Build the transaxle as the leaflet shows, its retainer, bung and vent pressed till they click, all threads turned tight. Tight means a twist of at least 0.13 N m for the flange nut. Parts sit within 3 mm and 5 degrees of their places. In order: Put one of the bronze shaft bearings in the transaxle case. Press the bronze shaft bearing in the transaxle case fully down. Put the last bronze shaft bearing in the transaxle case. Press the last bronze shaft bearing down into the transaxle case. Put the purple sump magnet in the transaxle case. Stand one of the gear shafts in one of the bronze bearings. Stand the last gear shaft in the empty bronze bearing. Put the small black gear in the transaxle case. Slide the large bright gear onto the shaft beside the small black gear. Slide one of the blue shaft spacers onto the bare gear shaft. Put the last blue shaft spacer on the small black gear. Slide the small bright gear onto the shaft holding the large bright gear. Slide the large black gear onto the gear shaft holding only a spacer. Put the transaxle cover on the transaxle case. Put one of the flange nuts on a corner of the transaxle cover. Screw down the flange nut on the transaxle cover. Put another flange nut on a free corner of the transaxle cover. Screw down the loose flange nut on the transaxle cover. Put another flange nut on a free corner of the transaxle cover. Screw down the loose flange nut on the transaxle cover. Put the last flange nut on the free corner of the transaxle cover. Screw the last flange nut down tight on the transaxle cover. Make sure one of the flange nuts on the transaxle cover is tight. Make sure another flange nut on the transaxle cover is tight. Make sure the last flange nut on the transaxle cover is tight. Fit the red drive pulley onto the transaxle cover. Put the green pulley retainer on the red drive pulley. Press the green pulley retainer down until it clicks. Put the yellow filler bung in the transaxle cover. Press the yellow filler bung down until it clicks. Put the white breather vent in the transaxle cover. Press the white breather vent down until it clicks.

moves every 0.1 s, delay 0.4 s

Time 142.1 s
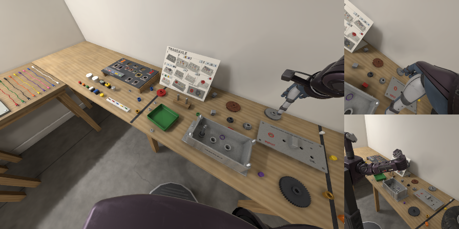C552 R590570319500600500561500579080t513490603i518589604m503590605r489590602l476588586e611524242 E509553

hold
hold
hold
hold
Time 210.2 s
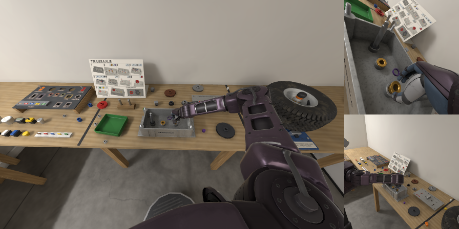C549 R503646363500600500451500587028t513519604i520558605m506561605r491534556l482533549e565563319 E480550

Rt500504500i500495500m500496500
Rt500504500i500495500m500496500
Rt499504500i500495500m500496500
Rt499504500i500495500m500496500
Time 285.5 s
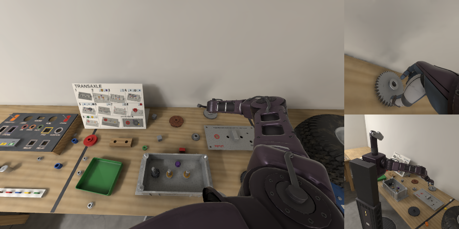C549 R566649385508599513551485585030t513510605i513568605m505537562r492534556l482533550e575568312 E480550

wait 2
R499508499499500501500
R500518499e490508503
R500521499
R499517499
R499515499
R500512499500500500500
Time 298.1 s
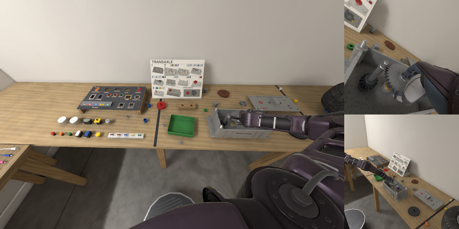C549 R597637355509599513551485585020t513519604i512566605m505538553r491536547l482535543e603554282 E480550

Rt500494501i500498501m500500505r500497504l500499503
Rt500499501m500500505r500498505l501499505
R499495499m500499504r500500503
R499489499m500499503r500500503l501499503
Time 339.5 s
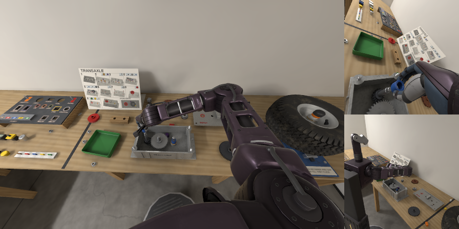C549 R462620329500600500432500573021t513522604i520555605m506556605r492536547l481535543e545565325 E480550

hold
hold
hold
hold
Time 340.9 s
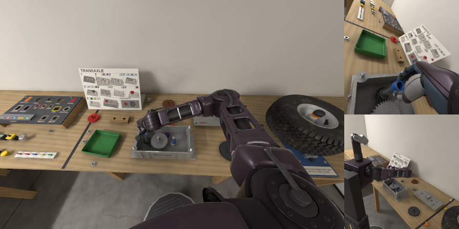C549 R461627329498600499431500573021t513522604i520555605m506556605r492536547l481535543e544570323 E480550

R499520499e498508498
R499525499
R500526498
R500522498
R500518499
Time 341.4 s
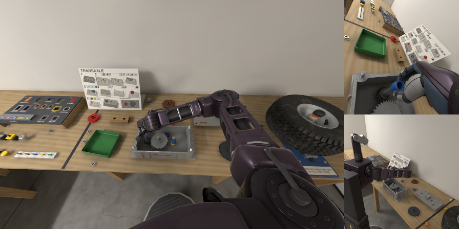C549 R461629329498600499431500573021t513522604i520555605m506556605r492536547l481535543e544571323 E480550

R499513499
R499508499
hold
R500501499
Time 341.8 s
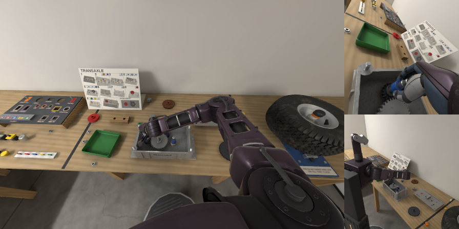C549 R461639329498600499431500573021t512522604i520556605m506556605r492536547l481535543e543576321 E480550

hold
hold
Rt501506499i499495499m500498500
Rt500502500i500498500m500499500
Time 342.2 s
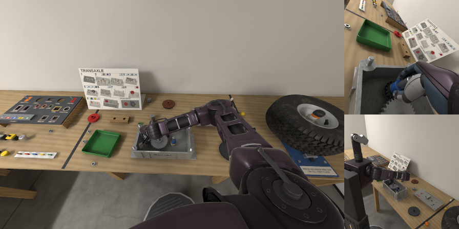C549 R461643329498600499431500573021t512522604i520556605m506556605r492536547l481535543e543579320 E480550

Rt500499500i500501500m500501500
Rt500497500i500503500m500503500
Rt500495500i500505500m500505500
hold
Ri500504500m500502500r500500501l500500501
Rr500499503l501498503
Rr500497504l501498504
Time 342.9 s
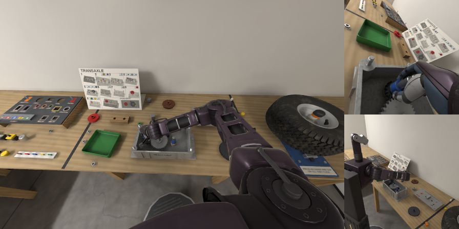C549 R461643329498600499431499573026t512520605i520558606m506559605r492536547l481535543e543579320 E480550

Rr500499505l500499502
R499498499m500501500l500500501
R499491498r500500502l500500501
R499483499i500499500r500500502
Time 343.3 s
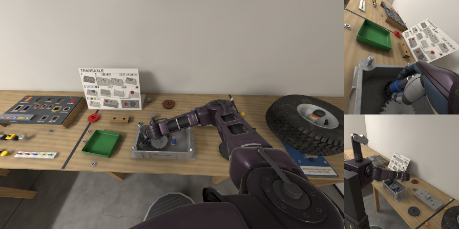C549 R462644329498600499431500573033t512516605i520562606m506562605r492535549l482534545e543579320 E480550

R499475499l501500501e503484506
R500471499r500500502l501500501e503482506
R500471498l500500501e503483505
R500476498l500500501e502485504
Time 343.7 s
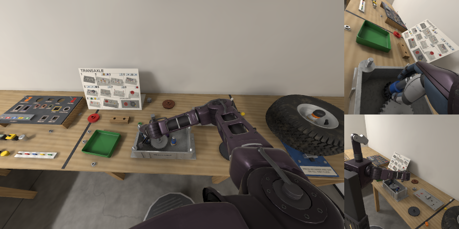C549 R461641329498600499431499573034t512516605i520563606m506562605r492534553l482533547e543578321 E480550

R499482499l500500502
R499487499
R499493499
hold
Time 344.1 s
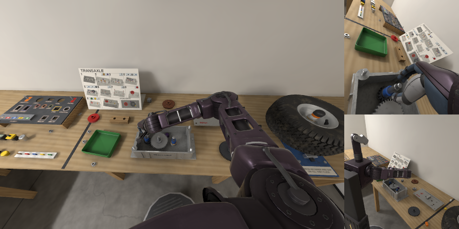C549 R461630329498600499431499573033t512516605i520562606m506563605r492534555l482533548e544572323 E480550

hold
hold
hold
hold
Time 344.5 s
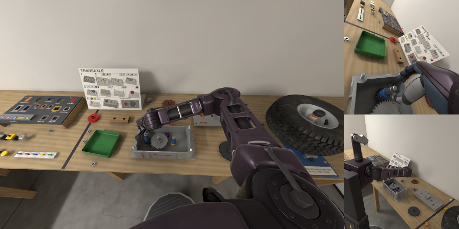C549 R461625329498600499431499573033t512516605i520562606m506563605r492534555l482533550e545568324 E480550

R499500499
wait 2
R508503507500502500500t501494500i500507500m500506500
R518506516500505500500
R528509526500507500500t500495500
R535511532501509500500e527498494
R539512536501510500500
R539512536500510499500
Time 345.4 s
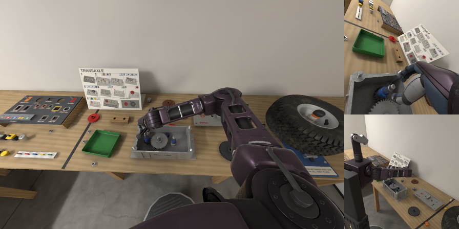C549 R464626332498600499433500574039t513514605i520565606m506566605r492534555l482533550e546568324 E480550

R539513536500510499500
R540513537501510499500
R540512537501510500500e516498494
R539512537500510500500e511497496
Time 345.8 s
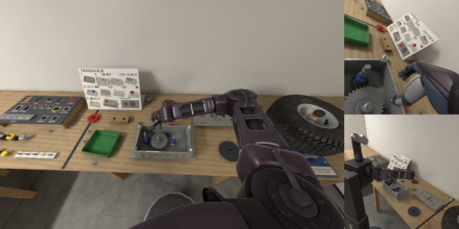C549 R478631346498600499443499582045t513510605i520569606m506568605r492534555l482533550e556568321 E480550

R539512537500511499500e508499496
R539512537501511499500e505502497
R537511534501510499500e502503498
R534511530500508499500e499502500
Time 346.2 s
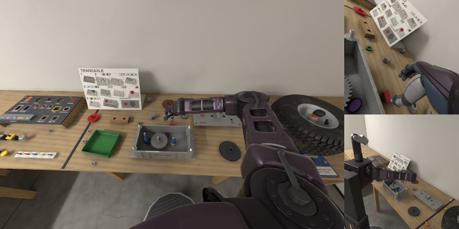C549 R496636362499600500456500590045t512510605i520569606m506569605r492534555l482533550e565567318 E480550

R527510525501507500500
R520509519501506500500
R511509511
R505509504
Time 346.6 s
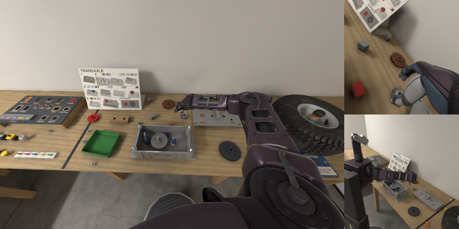C549 R512642377500600500470500595045t512510605i520569606m506569605r492534555l482533550e567568317 E480550

R501507500
R500504499
R499501499
hold
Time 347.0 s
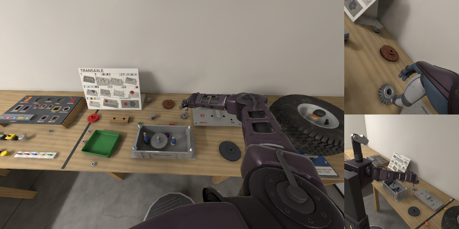C549 R519646385499600500476500597045t512510605i520569606m506569605r492534555l482533550e565570317 E480550

hold
hold
hold
hold
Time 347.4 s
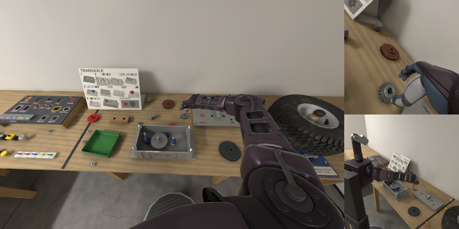C549 R520648385499600500476500597045t512510605i520569606m506569605r492534555l482533550e564571317 E480550

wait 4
R500507498
R500515498
R499519498
R499518499
R500515499
R500510499
R500506498
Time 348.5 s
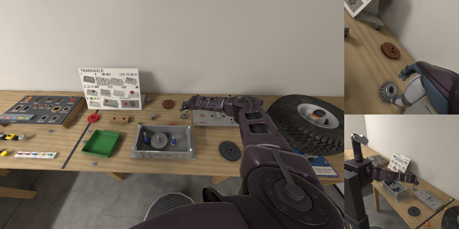C549 R520651385500600500476500597045t512510605i520569606m506569605r492534555l482533550e563573317 E480550

R499503499
R499501499
hold
hold
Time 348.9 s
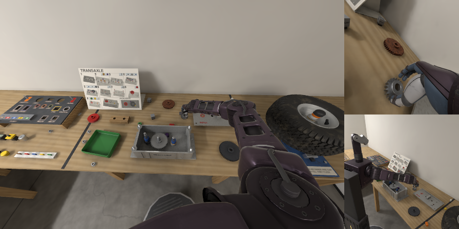C549 R520658385500600500476500597045t512510605i520569606m506569605r492534555l482533550e560577317 E480550

hold
Rt500506500i500495500m500495500
hold
Rt500506500i500494500m500495500
Rt500505500i500494500m500495500
Rt500505500i500494500m499500500
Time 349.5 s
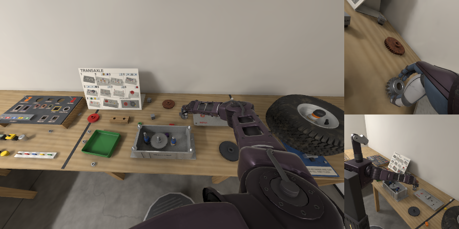C549 R520659385499600500476500597045t512510605i520569606m506569605r492534555l482533550e559578317 E480550

Rt500500499i500494500m500501500
Rt500504499i499496499m500498499
Rt501509498i499495498m500495499r500500499l500500499
Rt501511498m500494499r500500498l500500498
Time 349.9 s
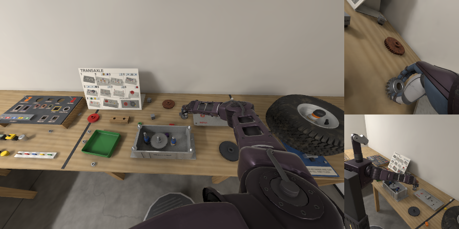C549 R520659385499600500476500597033t513517605i520562606m506563605r492534555l482533550e559578317 E480550

Rt501511498i499495499r500500497
Rt501511498i499494499m500496499l501500498
Rt501512498i499493499m500495499r500500498l501501498
Rt501513497i499492498m500494498r500500498
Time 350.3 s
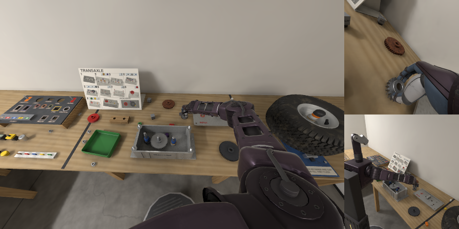C549 R520659385499600500476500597029t512518604i520559605m505561605r492534555l482533550e559578317 E480550

Rt501515496i499491498m500493498r500500498l500500498
Rt501516496m500492498r500500498l500500498
Rt501517496i499490498r500501498
Rt502518495m499491497
R499497499t502520495i499489498r500501498l500501499
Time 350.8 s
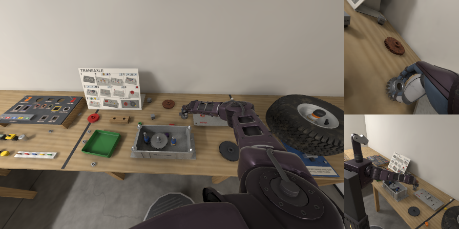C549 R520659385500600500476500597027t513519604i520559605m505560605r492534551l482534546e559578317 E480550

R499496499t502521494i499489497m500490497
R499489499
R499478498
R495467492500498500500i498490497r500501499l500501499e516479501
R488459483500494500500e521474499
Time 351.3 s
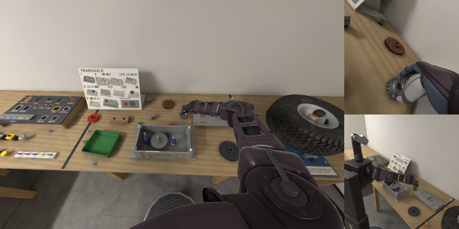C549 R520659385500600500476500597027t512519604i520558606m505560605r492535549l482534544e559578317 E480550

R479460472500489500500e521477497
R472468462500485500500e519483495
R468476457500483500500e513488496
R467479455500483500500e509491497
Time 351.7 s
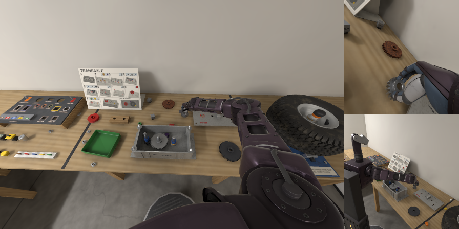C549 R519651384500600500475500597027t512519604i521558605m506560605r492535548l482535544e563573317 E480550

R467480455499483500500e505492499
R467482454499482500500e501494501
R466485454500482500500e496496503
R465488453500482500500e491498505
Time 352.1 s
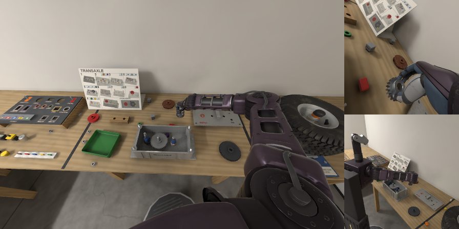C549 R509638370500600501457499590027t512519604i521558605m506560605r492536547l482535543e571565315 E480550

R466490454499482500500
R469492458499483500500
R473494463500485500500
R478496470500489500500
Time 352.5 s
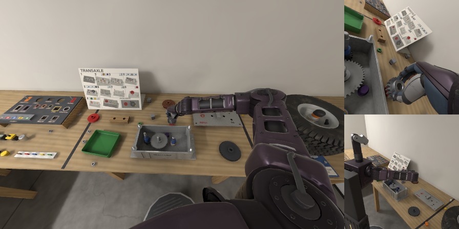C549 R495630351500600501436499577027t512519604i521558605m506560605r492536547l482535543e572563315 E480550

R484500479500492500500
R491505488
R496507494500498500500
R498505497t504521494m499489496r499501499
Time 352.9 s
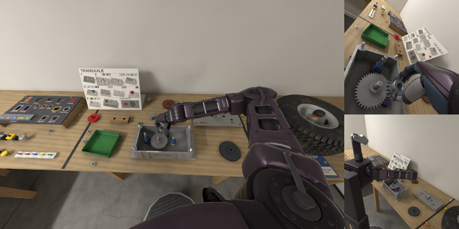C549 R483627334500600501419499559027t512519604i521558605m506560605r492536547l482535543e566563318 E480550

R499502499
hold
hold
hold
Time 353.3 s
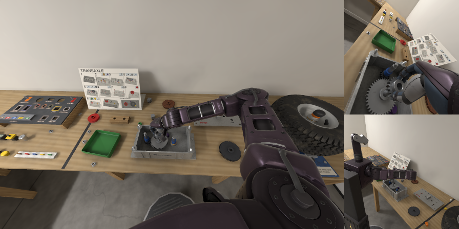C549 R478629328500600501415499552027t512519604i521558605m506560605r492536547l482535543e563565319 E480550

Rt501521493m500491496
hold
hold
R500505499t500521494
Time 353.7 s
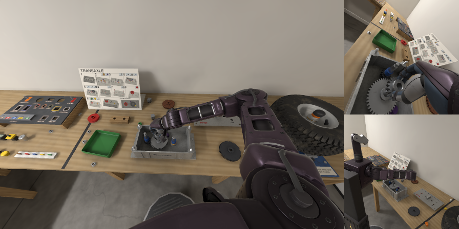C549 R478629328500600501415499552026t514519605i521558605m505559605r491536547l482536543e563566319 E480550

R501511500
R500511500
R500508499
R499506499e497500501
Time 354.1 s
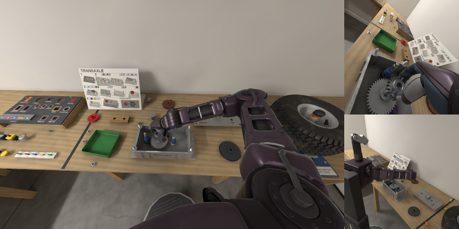C549 R478629328500600501415499552026t514520604i521558605m505559604r491536547l482536543e563566319 E480550

R499505499e498500501
R499502499500500500500
hold
hold
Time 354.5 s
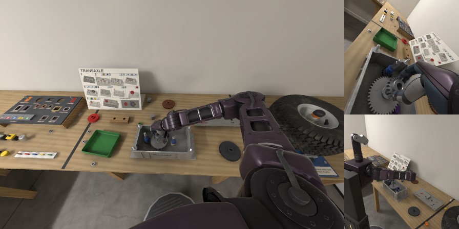C549 R479634329500600501415499552026t513519604i521558605m505559604r491536547l482536543e563568318 E480550

R500506499
R499513499
R499515499
R499512499
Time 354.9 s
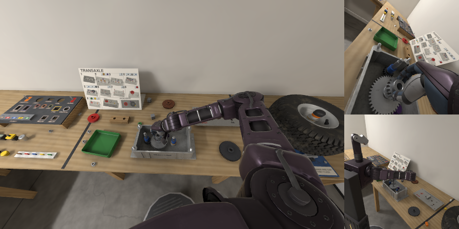C549 R478635328500600500415500552026t513519604i521558605m505559604r491536547l482536543e562568319 E480550

R499508498
R499504498
R499502499
hold
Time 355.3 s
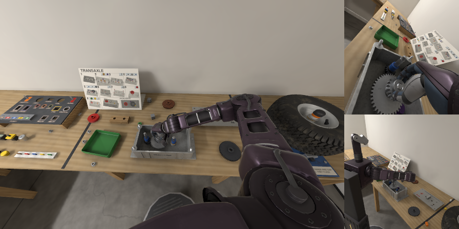C549 R478640329500600500415500552026t513519604i521558605m505559604r491536547l482536543e562571318 E480550

R500499499
hold
R500500499t500516496i498492498m501492497
R499500499t500505499i499497499m500497499
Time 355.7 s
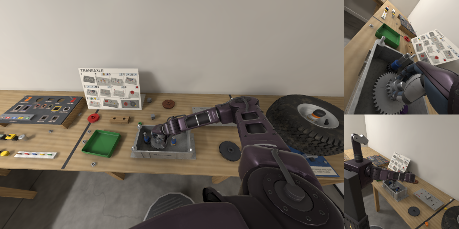C549 R478642328500600500415500552026t513519604i521558605m505559604r491536547l482536543e561573318 E480550

Rt500499500i500501500m500501500
Rt501497500i500503500m499503500
Rt501496500i500505500m500505500
Rt500494500i500507500m500507500r500499503l500498502
